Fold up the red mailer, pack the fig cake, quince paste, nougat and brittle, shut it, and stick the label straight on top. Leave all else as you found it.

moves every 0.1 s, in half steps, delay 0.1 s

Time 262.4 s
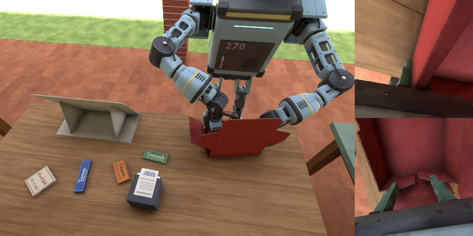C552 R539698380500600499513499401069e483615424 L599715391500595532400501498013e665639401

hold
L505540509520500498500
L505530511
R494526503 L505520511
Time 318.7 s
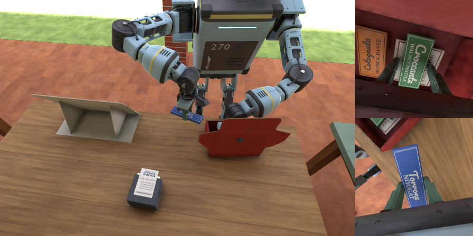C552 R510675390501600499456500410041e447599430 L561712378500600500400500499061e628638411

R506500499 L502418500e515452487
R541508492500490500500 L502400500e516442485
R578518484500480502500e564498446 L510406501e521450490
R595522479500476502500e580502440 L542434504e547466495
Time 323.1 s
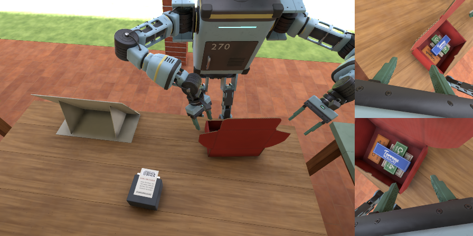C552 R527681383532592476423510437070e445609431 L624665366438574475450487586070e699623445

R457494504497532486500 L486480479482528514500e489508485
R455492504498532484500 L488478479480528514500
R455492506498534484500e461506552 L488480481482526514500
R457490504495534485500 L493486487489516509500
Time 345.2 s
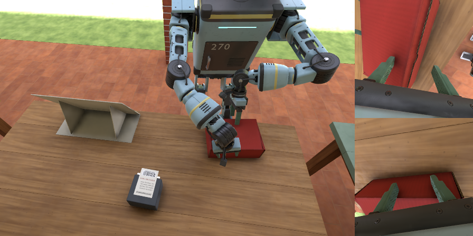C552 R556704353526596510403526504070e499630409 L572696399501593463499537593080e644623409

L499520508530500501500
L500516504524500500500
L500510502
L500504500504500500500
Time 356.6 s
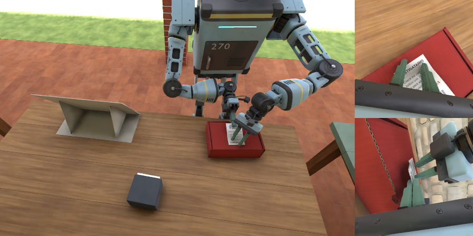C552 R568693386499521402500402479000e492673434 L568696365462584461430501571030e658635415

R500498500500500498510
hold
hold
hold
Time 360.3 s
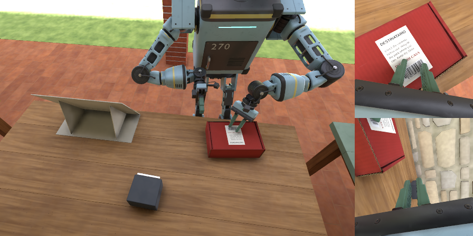C552 R528680399499521402500402479020e451665453 L568696385465586463427500568036e662637418

R500502502500500500536 L526450505521472492500
L541460508521472492500
R500500500 L551466509521472492500e520468500
L553468511519472492500
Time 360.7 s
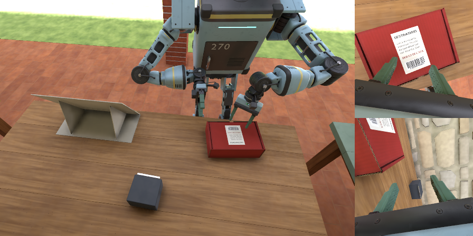C552 R528680399499520402500402480070e451665454 L574685386478593471414495550070e661631415

L553468511519472492500
L555470512521472492500
L555470510521474492500
L555470510521474490500
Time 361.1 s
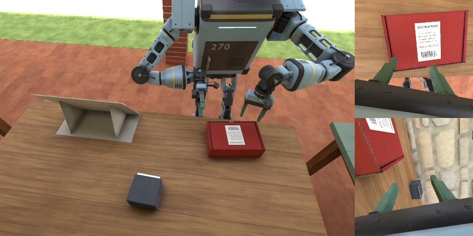C552 R528680399500520402500402480070e451665453 L587677389490598483404494527070e668624417

L553470509519472490500
L553470511519472492500
L551470511519474492500
L532482505513484495500
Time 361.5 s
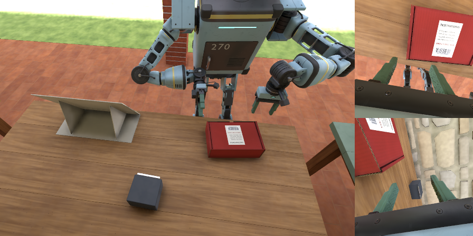C552 R528680399500520402500402480070e451665453 L599670391498600496400498505070e673620419

L510494501504494498500
R500502500
hold
hold
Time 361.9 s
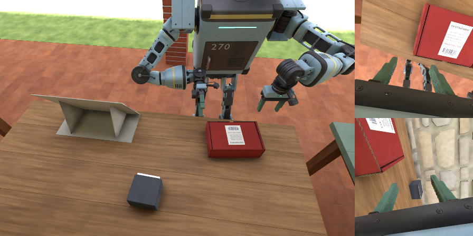C552 R528680399499520402500402480070e451665453 L602668391500600500400500500070e673620419

hold
hold
hold
hold
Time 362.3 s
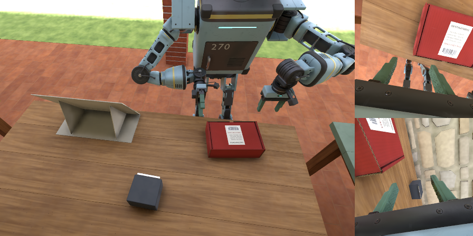C552 R528680399499520402500402480070e451665453 L602668391500600500400500500070e673620419

hold
hold
hold
hold
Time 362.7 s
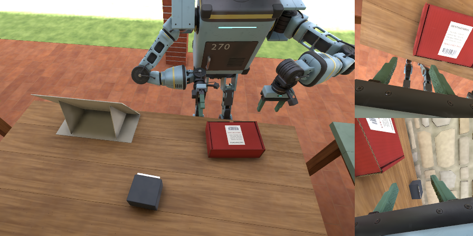C552 R528680399499520402500402480070e451665453 L602668391500600500400500500070e673620419

done
